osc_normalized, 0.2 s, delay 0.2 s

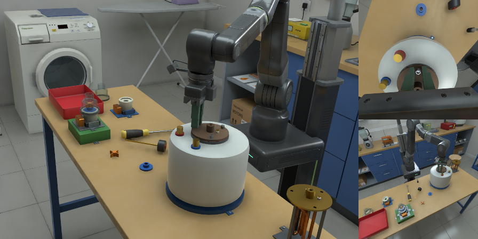R 509 231 215, 0 0 -100, -74 -68 0, 16. Camera 1012 1150 698, -40 -82 -42, -91 42 5

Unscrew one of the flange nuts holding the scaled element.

[-0.001, 0.000, -0.004, 0.000, -0.001, -0.697, 0.71]
